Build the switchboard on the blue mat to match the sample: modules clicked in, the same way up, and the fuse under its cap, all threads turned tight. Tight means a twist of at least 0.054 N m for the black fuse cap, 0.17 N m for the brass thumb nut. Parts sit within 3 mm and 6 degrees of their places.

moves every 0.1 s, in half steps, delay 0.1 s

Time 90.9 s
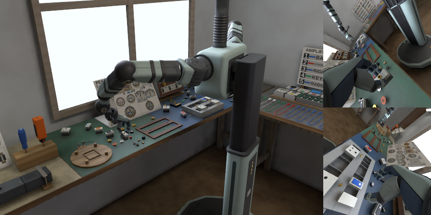C524 R568676719500600499405500470053t512507604i520573606m506572605r492534555e618570698 L451677567500600500428500431016t513474604i519445605m504445605r492464547e467582517

R473498577501602502500e529522497 Lt502470485
R471498578501604502500e517522500
R473498577500604500500e493518507
R474498579502602499500e464514515
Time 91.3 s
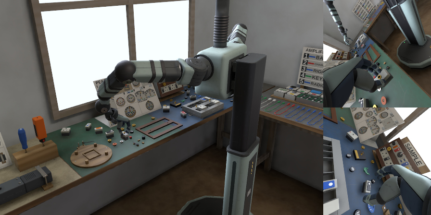C524 R562676735499600499410500543058t512504604i520575606m506574605r492534555e621574698 L451676567500600500428500431016t512474604i519445605m504445605r492464547e467582517

R474502579502604499500
R472510580502604499500
R470526576500600500500
R470544572500596500500
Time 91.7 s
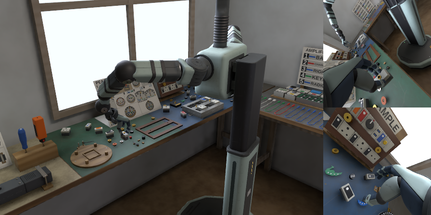C524 R557677753500600499465501594058t512504604i520575606m506574605r492534555e601578703 L451676568500600500428500431016t511474604i519445605m504445605r492464547e467582517

R475550556500582500500
R482542537500558500500
R491526518500534500500
R499510506502514499500
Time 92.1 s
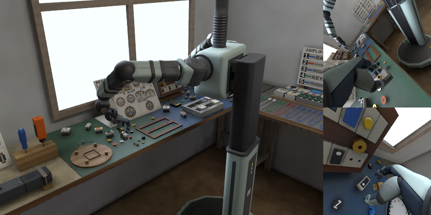C524 R552686765500600499516501599058t512504604i520575606m506574605r492534555e580590702 L450677568500600500428500431016t511474604i519445605m504445605r492464547e467582516

R502500499502504499500
hold
hold
R500506500
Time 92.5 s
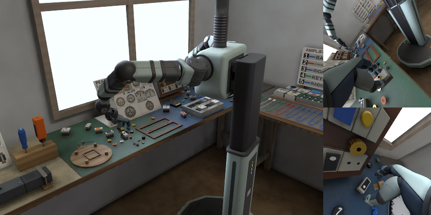C524 R552687765500600500520500598058t512504604i520575606m506574605r492534555e579590702 L451677567500600500428500431016t511474604i519445605m504445605r492464547e467582516

R499512503
R498518504500498500500
R498522504
R498526501
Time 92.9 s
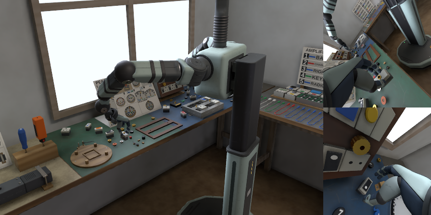C524 R551690766500600500519500598058t512504604i520575606m506574605r492534555e577594701 L451677567500600500428500431016t511474604i519445605m504445605r492464547e467582516

R500526500
R502522499
R502516499
R502508499
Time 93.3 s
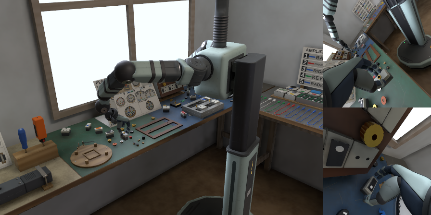C524 R551695766500600500519500598058t512504604i520575606m506574605r492534555e575599700 L451677567500600500428500431016t511474604i519445605m504445605r492464547e467582516

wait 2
Rt501502500i500499500m500498500
Rt501506500i500496500m500495500
Rt500509500i500493500m500492500
Rt500506500i500490500m500495500
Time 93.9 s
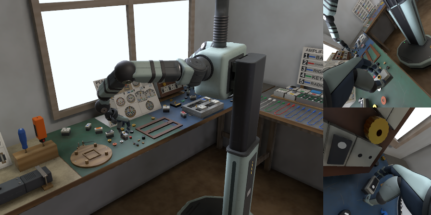C524 R551696766500600500519500598052t513507604i520572606m506571605r492534555e575599700 L451677567500600500428500431016t511474604i519445605m504445605r492464547e467582516

Rt500504500i500496500m500495500 Lt503471486i498517493m501516492
Rt500504500i500496500m500495500
Rt500507499m500497499
Rt501520496i499490498m499492497r500500498
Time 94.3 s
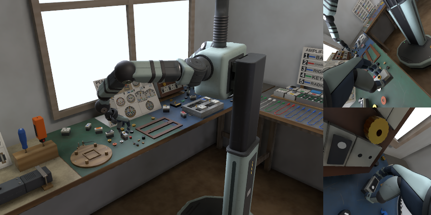C524 R551696767500600500519500598042t513511605i520566606m506566605r492534555e575599700 L451677567500600500428500431016t510474604i519446604m506445605r492464547e467582516

Rt503532491i498484497m499486496
Rt503534489i498482496m499484495r500500498 Lt506470486i499515494
R502496499t503535489i499481496m500482495r500500498
R502484499r500500498
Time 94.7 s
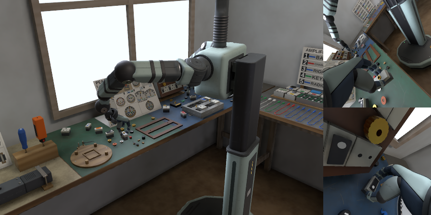C524 R551696767500600500519500598039t513514604i519566605m505565605r492534553e575599700 L451677567500600500428500431016t509474604i520447604m507445605r492464547e467582516

R502466499t503533490m500483495r500500498
R502436499t503528492i498485497m499486496r500500498 Lt507469486
R503414498t502522495i498489498m499489497r500500498
R503422498t502517497i499491499m499492499r500500498
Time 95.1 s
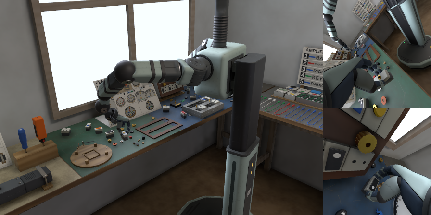C524 R551686767500600500519500598039t512513604i520565605m505565605r492534551e579589702 L451677568500600500428500431016t510475604i520447604m507445605r492464547e467582516

R503444498t502514498i500493499m500493499r500501498 Lt508469485
R502470499t501513498m500494499r500501498
Rt501513498i499493499
Rt501519497i499491499m500491498r500501499
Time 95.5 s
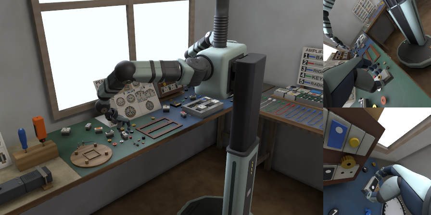C524 R551677766500600500519500598040t513512604i520565606m505565606r492535548e581584702 L451677567500600500428500431016t512475604i520447604m507446605r492464547e467582516

Rt502526494i499487498m500488497
R503496498t502530492i499485497m500486496
R505484487500508500500t502528493
R509466474500520500500t502527493i498486497m499487496
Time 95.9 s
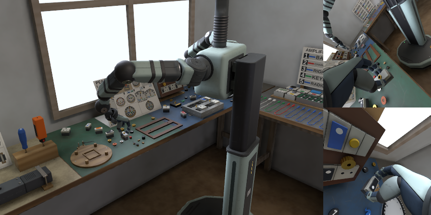C524 R551676766500600500520500598039t512513604i520565606m506565605r492536547e581583702 L451677567500600500428500431016t512475604i520447604m507446605r492464547e467582516

R513442452500536500500t503525493i498487497m499488496e504466495
R518424431500550500500t503523495i499488498m499489497
R524428411500566500500t502522495i499489498m499490497
R528444396497578499500t502521495e461454478
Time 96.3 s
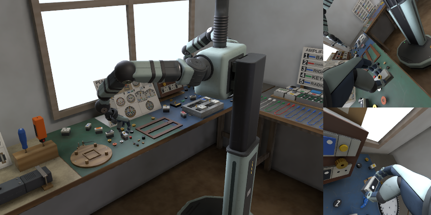C524 R554664755499600500548500588040t513513604i520565605m505565605r492536547e582574700 L451677567500600500428500431016t512475604i520447604m507446605r492464547e467582516

R531468384497588499500t501520496i499490498m500491498e440452469
R535486374499596498500e435458465
R537498370499600498500t501521496e446468467
R538500369499602498500e463468472
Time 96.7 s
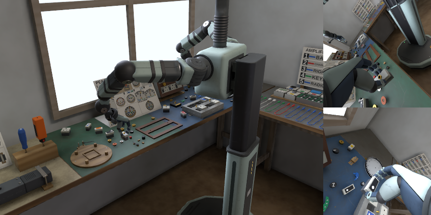C524 R560658730499600500591501541040t513512604i520565605m505565605r492536547e572564694 L451677567500600500428500431016t512475604i520447604m507446605r492464547e467582516

R538502372497600499500t502522495i499489498e486470480
R537508375497598499500m499490497e514480495
R535532386496590498500t502523495e539514522
R532556398497580499500t502525495i499488498m500489497e553544539
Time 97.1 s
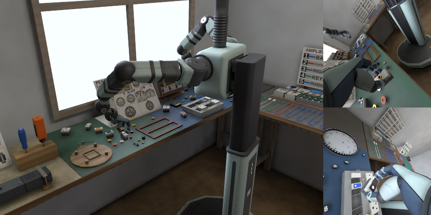C524 R567659704500600501596500471040t513513604i520565605m505565605r492536547e575561694 L451677567500600500428501431016t512475604i520447604m507446605r492464547e467582516

R524578415497566499500t502526494i499487498m500488497e551568542
R520588430498554501500e545580537
R515572448498540501500t502524495i499488498m499489497e535568527
R511544466498526501500 Lt507469485
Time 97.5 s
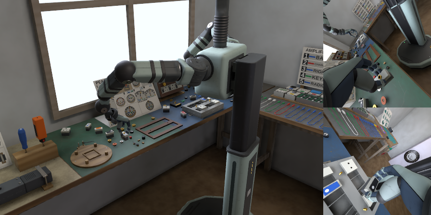C524 R572676687501600501573500432039t513513604i520565605m505565605r492536547e585575701 L451677568500600500428500431016t512475604i520447604m507446605r492464547e467582516

R505520482498512501500t502522495i499489498m500490497
R503506493t502521495
R502500499t501521496
hold
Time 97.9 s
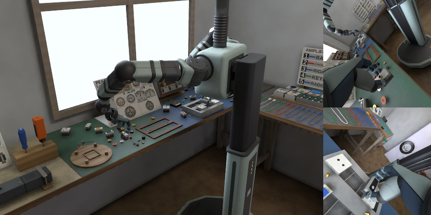C524 R572680684501600500568500426040t513513604i520565605m506565605r492536547e587578702 L451677567500600500428500431016t516475604i520446604m507447604r492464547e467582516

Lt501468485i497516494m498513494
hold
Rt502523495
R504500499
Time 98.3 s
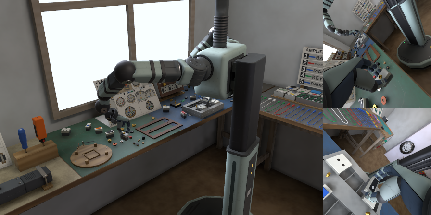C524 R573680684500600500568499426040t512512604i520565605m506565605r492536547e587578702 L451677567500600500428500431016t516475604i519446605m505447604r492464547e467582516

hold
Rt502525494i499488498m499489497
hold
Lt500469485
R499500498
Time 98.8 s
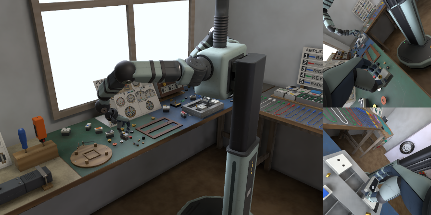C524 R573680684500600500568499426039t512513604i520565605m505565605r492536547e587578702 L451677567500600500428500431016t516475604i519446605m505447604r492464547e467582516

R496502498
R496508498502502499500t502523495
R498516497
R498520497t502522495i499489498m500490497
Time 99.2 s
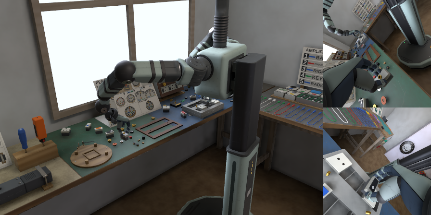C524 R572682684501600500567499426040t512513604i520565605m505565605r492536547e585579702 L451677567500600500428500431016t514475604i519446605m505447604r492464547e467582516

R499518498
R502512499
R503506501t502521495
hold
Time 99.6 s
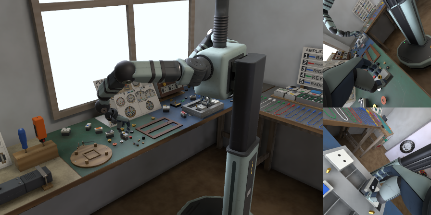C524 R571685684501600500567499426040t512513604i520565605m506565605r492536547e584581702 L451677567500600500428500431016t514475604i519446605m505447604r492464547e467582516

hold
Lt501469485
R502500499
R502504499
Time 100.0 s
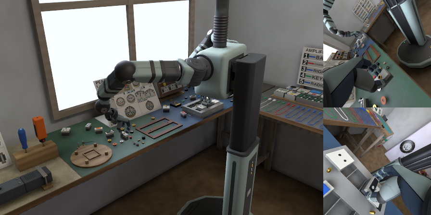C524 R571685684501600500567500426040t513512604i520565605m506565605r492536547e584581702 L451677567500600500428500431016t513475604i519446605m505446604r492464547e467582516

R503506498500498500500
R504508499
R503506501
Lt505470486m499516492
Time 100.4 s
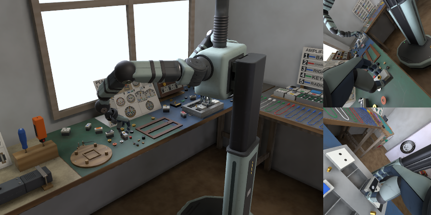C524 R572687684501600500568500426040t513512604i520565605m506565605r492536547e583582702 L451677567500600500428500431016t510474604i519446605m505445605r492464547e467582516

hold
hold
R502504499
R502510499
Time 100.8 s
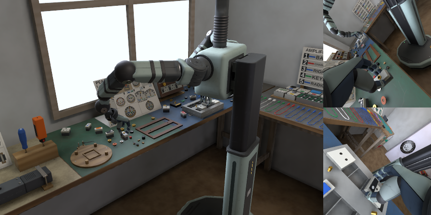C524 R572687684501600500568499426040t513512604i520565605m506565605r492536547e582582702 L451677567500600500428500431016t510474604i519446605m505445605r492464547e467582516

R502516499
R502520499
R503524501t503523495i498489498
R503524501
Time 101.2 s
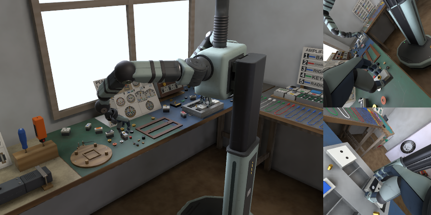C524 R572690683501600500568499426040t513512604i520564605m506564605r492536547e581585702 L451677567500600500428500431016t511474604i519446605m505445605r492464547e467582517

R503522501500500500500t503526494i499488498m500489497
R503518501t502528493i499487497
R503518501t502530493i499486498m499487497
R503518501498500501500i499486497
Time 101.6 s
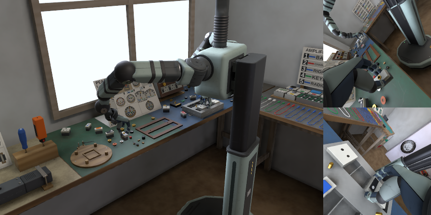C524 R572691683502600501568499426039t514512604i520564605m506564604r492536547e580585702 L451677567500600500428501431016t511474604i519446605m505445605r492464547e467582517

Lt506469486
Rt501529493
Rt501528493i499487498m499488497
R501512502
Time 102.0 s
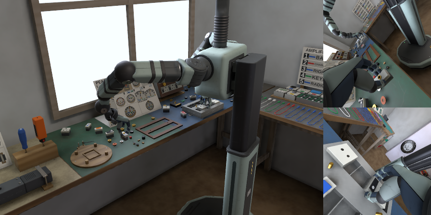C524 R572691683502600501568499426039t514512604i520564605m505563604r492536547e580585702 L451677567500600500428501431016t512475604i519446605m505446604r492464547e466582517

R501508502t501527494i499488498m500489497
R503504501
R503500501t501520497i499490499m500491498
R503498501t500507500i500497500m499497500
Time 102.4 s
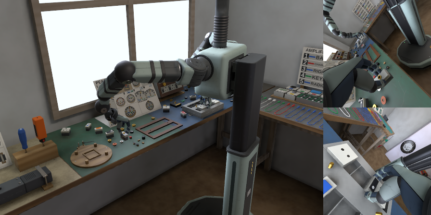C524 R572691684502600500568499426040t513512604i520565605m506564605r492536547e581585702 L451677567500600500428500431016t512475604i519446605m505446604r492464547e467582517

Rt500499500i500500499m499500500
Ri500500499
Ri500501500m500500499
Rt500499500m500501500
Rt500497500i500503501m500503500
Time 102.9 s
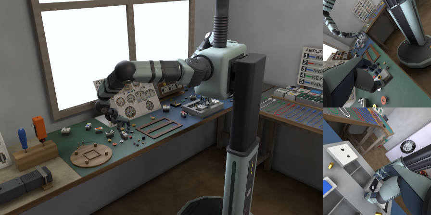C524 R572691684502600500568499426044t513510604i520567605m505566605r492536547e581585702 L451677567500600500428500431016t512475604i519446605m505446604r492464547e467582516

Rt500495500i500504500m500505500r500499502
Rt500497500r500499504
Rt499500500r500499504
R502498499t500501500r500499505
R502490499r500499504
